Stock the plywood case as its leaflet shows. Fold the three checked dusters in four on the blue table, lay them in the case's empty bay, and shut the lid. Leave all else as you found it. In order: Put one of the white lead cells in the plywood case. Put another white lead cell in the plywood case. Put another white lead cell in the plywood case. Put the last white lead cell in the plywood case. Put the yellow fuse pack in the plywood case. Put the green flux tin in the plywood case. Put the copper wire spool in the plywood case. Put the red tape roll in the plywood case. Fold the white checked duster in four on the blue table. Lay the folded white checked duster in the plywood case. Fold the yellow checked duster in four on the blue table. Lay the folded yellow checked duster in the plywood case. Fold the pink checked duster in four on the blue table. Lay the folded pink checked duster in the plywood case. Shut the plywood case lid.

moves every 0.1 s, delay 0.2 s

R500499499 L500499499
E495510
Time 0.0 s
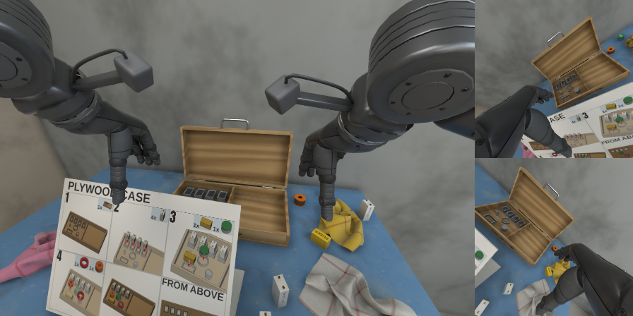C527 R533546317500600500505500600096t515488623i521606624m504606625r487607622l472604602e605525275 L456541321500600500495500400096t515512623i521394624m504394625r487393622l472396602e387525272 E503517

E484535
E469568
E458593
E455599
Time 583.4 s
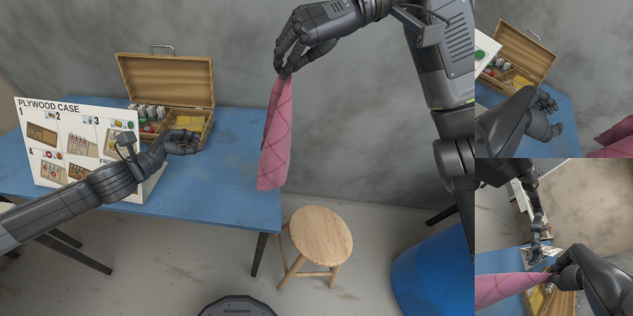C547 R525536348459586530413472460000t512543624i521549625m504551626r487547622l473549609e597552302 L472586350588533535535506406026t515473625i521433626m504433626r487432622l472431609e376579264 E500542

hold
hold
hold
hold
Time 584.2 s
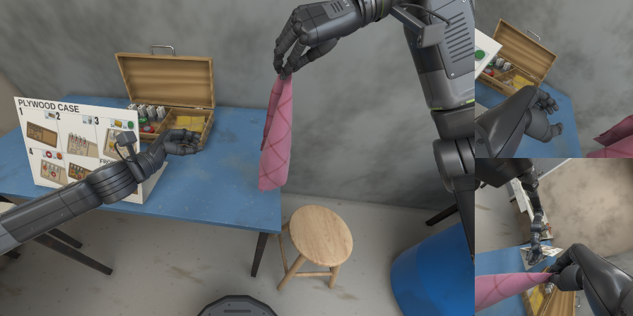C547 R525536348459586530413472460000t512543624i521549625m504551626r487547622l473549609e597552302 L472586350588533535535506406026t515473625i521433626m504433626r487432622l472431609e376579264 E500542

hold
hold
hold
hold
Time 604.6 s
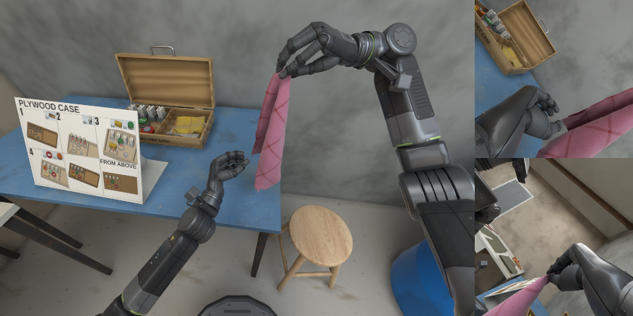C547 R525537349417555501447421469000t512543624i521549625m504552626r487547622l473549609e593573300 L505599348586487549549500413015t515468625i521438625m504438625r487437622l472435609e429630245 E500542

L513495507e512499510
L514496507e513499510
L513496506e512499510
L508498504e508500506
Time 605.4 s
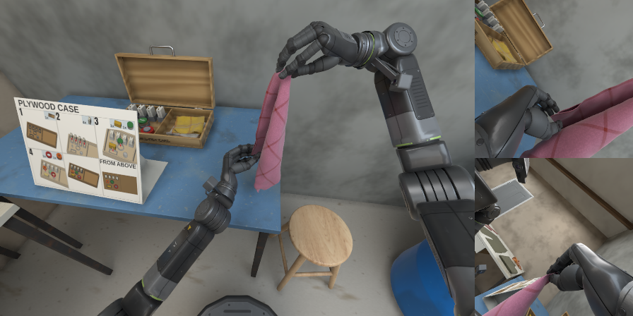C547 R525537349417555501447421469000t512543624i521549625m504552626r487547622l473549609e593573300 L513598353586487549549500413015t515468625i521438625m504438625r487437622l472435609e437629251 E500542

hold
hold
L498499499
hold
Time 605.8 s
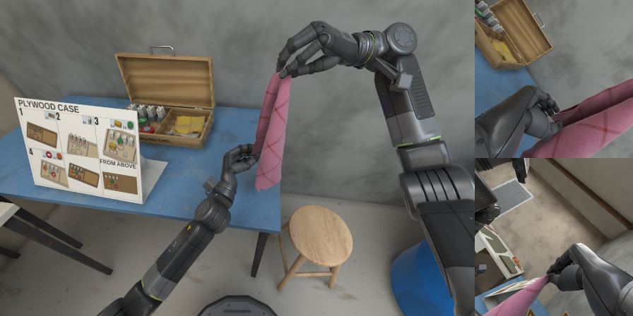C547 R525537349417555501447421469000t512543624i521549625m504552626r487547622l473549609e593573300 L514597353586487549549500413015t515468625i521438625m504438625r487437622l472435609e437629252 E500542

hold
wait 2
Lt500495500i500505500m500504500r500505500l500505500
hold
L499499499t500494500i500505500m500505500r500505500l501505500
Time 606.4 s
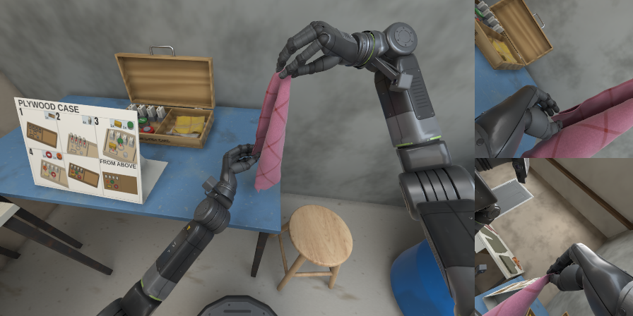C547 R525537349417555501447421469000t512543624i521549625m504552626r487547622l473549609e593573300 L513597353586487549549500413015t515468625i521438625m504438625r487438622l472436609e436629252 E500542

Lt500495500i500505500m500505500r500505500l501505500
Lt500495500i500505500m500505500r500505500l500505500
Lt500495500i500506500m500505500r500506500l500505500
Lt500493499i500506499m500505500r500506500l500505500
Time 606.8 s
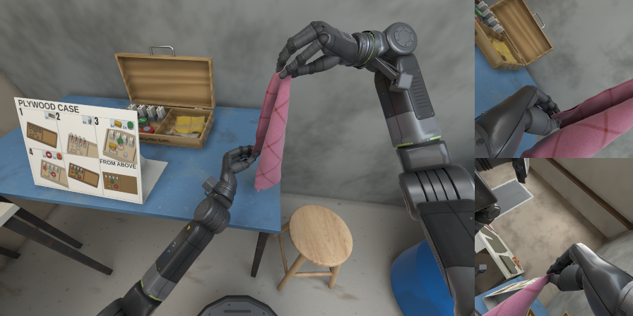C547 R525537349417555501447421469000t512543624i521549625m504552626r487547622l473549609e593573300 L513598353586487549549500413001t515461625i521445626m504444625r487445622l473443609e436629252 E500542

L499499499i500508498m500505500r500506500l500505500
Lt500497499i499505499m500506500l500504500
Lt500491497i499507498m500503498
Lt501482494i498510496m501504497
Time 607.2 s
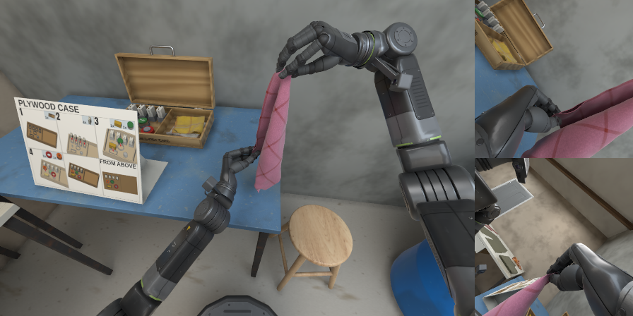C547 R525537349417555501447421469000t512543624i521549625m504552626r487547622l473549609e593573300 L513598353586487549549500413000t515461626i522447627m504448626r487452622l472449609e436629252 E500542

Lt502474491i498514495m501505497
Lt502473490i498515494m501506497
hold
hold
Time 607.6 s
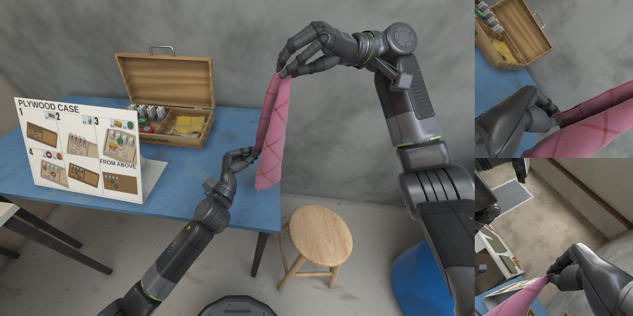C547 R525537349417555501447421469000t512543624i521549625m504552626r487547622l473549609e593573300 L513598353586487549549500413000t515460626i521446627m504449626r487453622l472451609e436629251 E500542

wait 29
L498498499
R501501498500502502500 L490494498500501506500
R503503497501503503500 L482490498500503512500e450482527
R505505497501504504500 L476489498499504516500
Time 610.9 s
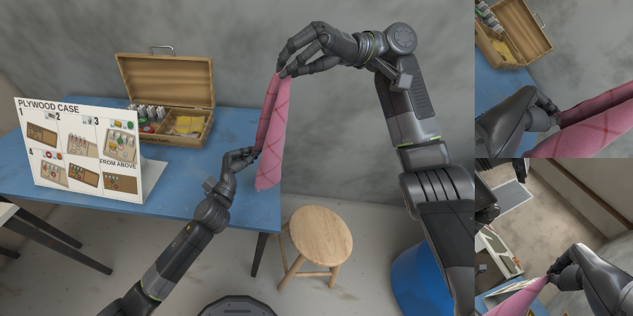C547 R525537349417555501447421469000t512543624i521549625m504552626r487547622l473549609e593573300 L513597353586487549549500413000t515459625i521446627m504449626r487453622l472451609e436629251 E500542

R505503497501505504500 L476489497499505516500
R505505497501505504500 L476489496499505517500
R505504497502504504500 L478489496499505516500
L486492498499503511500
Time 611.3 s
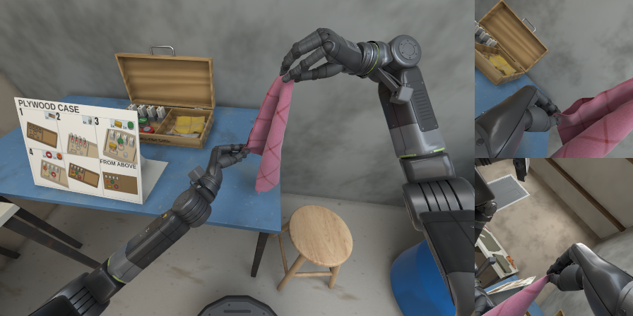C547 R527539348414551507450418472000t512543624i521549625m504552626r487547622l473549609e596578297 L505594352590506544544509410000t514459625i521446627m504449626r487453622l472451609e416621262 E500542

R501500498500501501500 L494496499
hold
L500499499
hold
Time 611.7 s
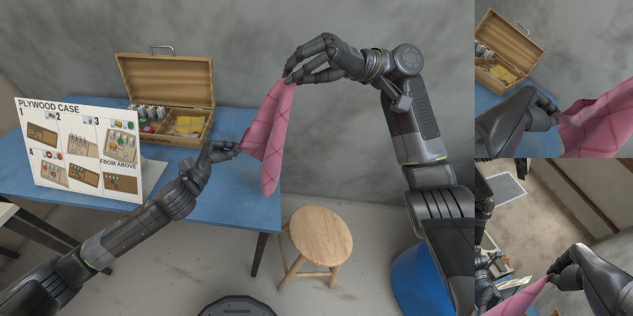C547 R528540348413548510451417472000t512543624i521549625m504552626r487547622l473549609e598581294 L500593351589518541539513409000t514459625i521446627m504449626r487453622l472451609e404611268 E500542

hold
hold
R498499500
hold
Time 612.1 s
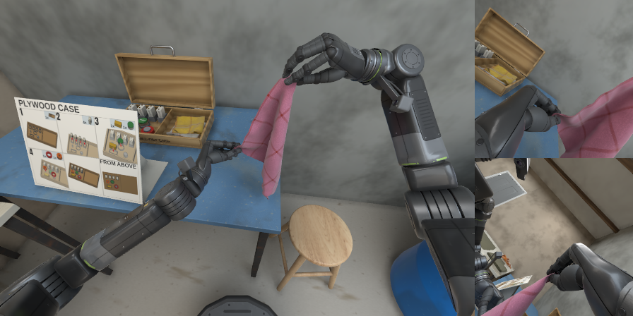C547 R528540348413548510451417472000t512543624i521549625m504552626r487547622l473549609e598581294 L500593351589518541539513409000t514459625i521446627m504449626r487453622l472451609e404611268 E500542

hold
hold
hold
hold
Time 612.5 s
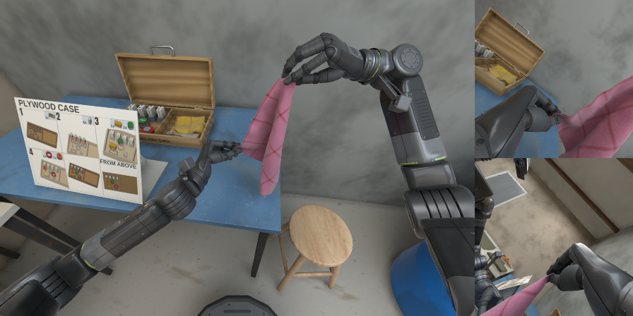C547 R528540348413548510451417472000t512543624i521549625m504552626r487547622l473549609e598581294 L500593351589518541539513409000t514459625i521446627m504449626r487453622l472451609e404611268 E500542

hold
L499498499500500501500
L495493499500502506500t503481493i499515495m500505498
L490488500499503511500t502484495i499513496m500504498
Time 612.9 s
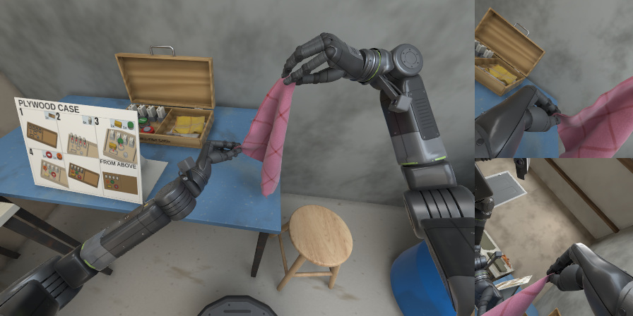C547 R528540348413548510451417472000t512543624i521549625m504552626r487547622l473549609e598581294 L500593351589518541539513409000t514459625i521446627m504449626r487453622l472451609e404611268 E500542

L486485500499504514500t502486495i498511496e472461521
L486485500499504515500t502487496i498509497m500504498e474459519
L486485499499504515500t502489496i498509497m500503498e477459516
R500498498 L487485499499504515500t502490497
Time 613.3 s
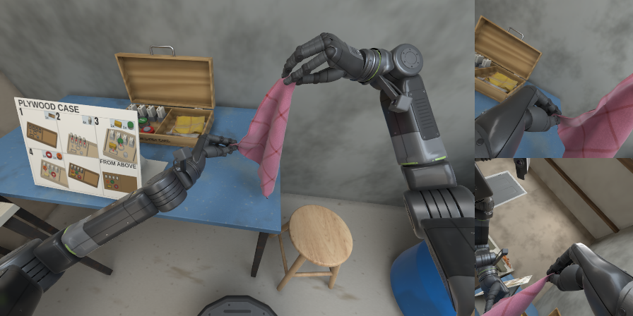C547 R528540348413548510451417472000t512543624i521549625m504552626r487547622l473549609e598581294 L496589351587532537533518407000t513459625i522447626m504449626r487453622l472451609e397602273 E500542

L487485499499504515500i499508497
L487484500499504515500m500503499
L487485500499504515500t503490497i499507498
L488486499499504514500
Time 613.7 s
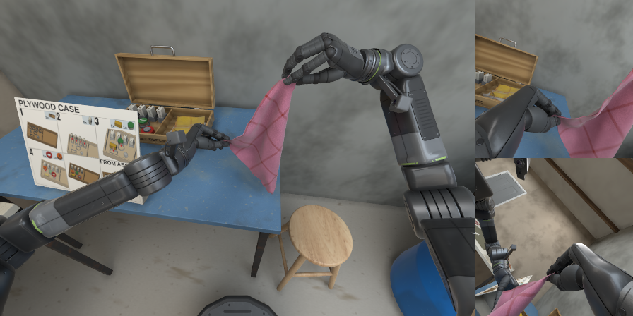C547 R528540348413548510451417472000t512543624i521549625m504552626r487547622l473549609e598581294 L491584351581549532524522406000t513460626i522449626m504449626r487453622l472451609e389587279 E500542

L492490499499503510500
Li499506498
hold
Lt503491498
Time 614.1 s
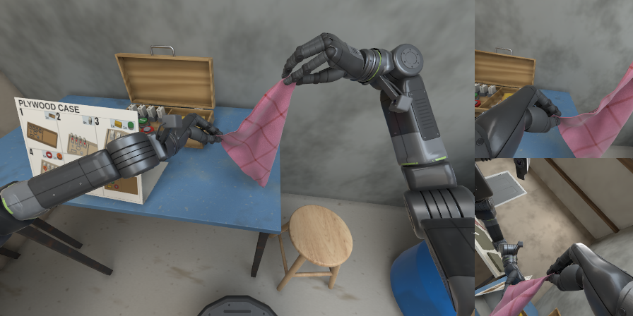C547 R528540348413548510451417472000t512543624i521549625m504552626r487547622l473549609e598581294 L486581351573562528516524404000t513460625i522448626m504449626r487453622l472451609e385575281 E500542

hold
hold
hold
hold
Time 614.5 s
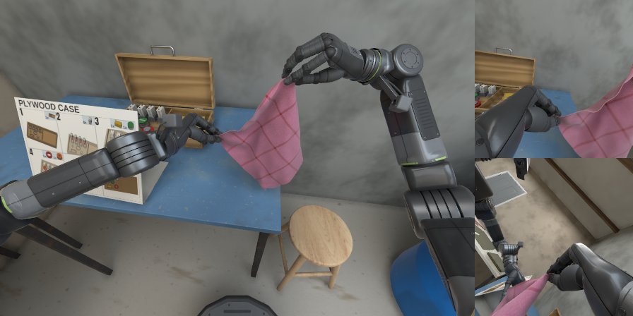C547 R528540348413548510451417472000t512543624i521549625m504552626r487547622l473549609e598581294 L486581351573562528516524404000t513460626i522448626m504449626r487453622l472451609e385575281 E500542

L501499499
hold
hold
hold
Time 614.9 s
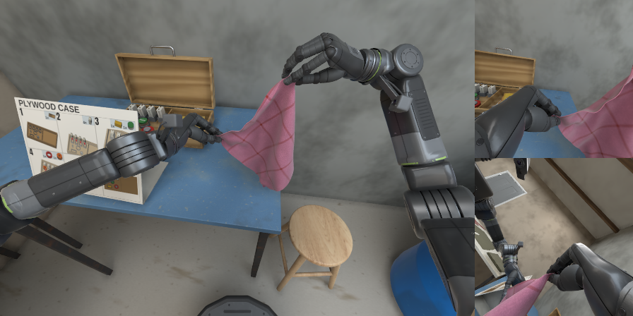C547 R528540348413548510451417472000t512543624i521549625m504552626r487547622l473549609e598581294 L487581351573562528516524404000t513460626i522448626m504449626r487453622l472451609e385575282 E500542

hold
hold
hold
hold
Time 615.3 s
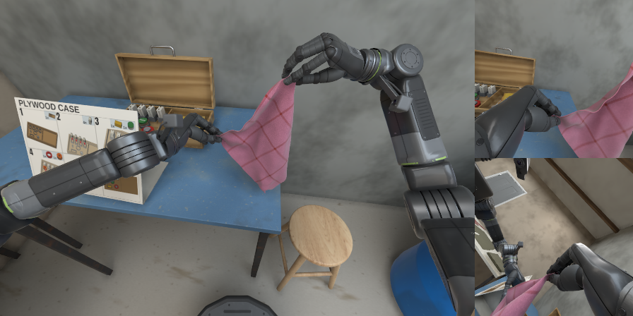C547 R528540348413548510451417472000t512543624i521549625m504552626r487547622l473549609e598581294 L487581351573562528516524404000t513460626i522448626m504449626r487453622l472451609e385575282 E500542

hold
hold
hold
hold
